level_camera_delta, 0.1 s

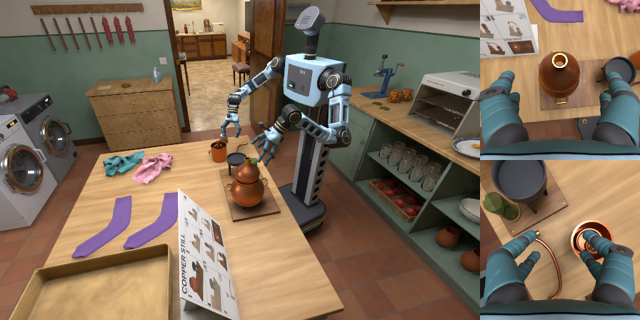R -74 677 1266, -14 87 -47, -96 0 28, 66, tips 19 -41 131, 19 41 131, -19 41 131, -19 -41 131. L 74 554 860, -60 80 -7, -14 -1 99, 112, tips 19 74 127, 19 -73 127, -19 -73 127, -19 73 127. Base. Camera 867, -1 57 82, 100 2 0

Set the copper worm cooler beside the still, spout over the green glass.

R447507535499487501500t500500500i500501500m500501500r500500500 L500500500500500500499i500500500m500500500r500500500 B500500500
